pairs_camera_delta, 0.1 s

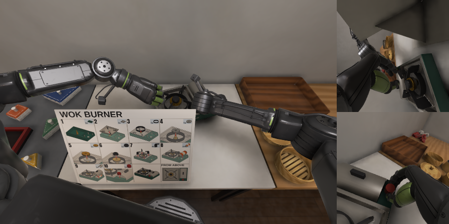R 199 -28 690, -3 24 97, 95 -30 11, 20, tips 15 28 124, 24 65 126, 6 62 125, -10 43 56, -22 42 51. L -41 -56 597, 51 4 86, -70 -56 44, 16, tips 15 -31 124, 23 -63 125, 6 -62 125, -10 -41 66, -21 -39 60. Base. Head 15 53. Camera 612, 0 -60 -80

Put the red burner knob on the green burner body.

R: position x=-1 y=+4 z=+6 rotation rx=+0.4 ry=+0.0 rz=+0.0 grip=-15 thumb thumb_x=+3 thumb_y=+27 thumb_z=-9 index index_x=-3 index_y=-16 index_z=-5 middle middle_x=+0 middle_y=-12 middle_z=-6 ring ring_x=+0 ring_y=+0 ring_z=+0 little little_x=+0 little_y=+0 little_z=+0 | L: position x=+0 y=+0 z=+0 grip=-1 thumb thumb_x=+0 thumb_y=+0 thumb_z=+0 index index_x=+0 index_y=-1 index_z=+0 middle middle_x=+0 middle_y=+0 middle_z=+0 ring ring_x=+0 ring_y=+0 ring_z=+0 little little_x=+1 little_y=+0 little_z=+0 | base forward=+0 left=+0 turn_left=+0.0
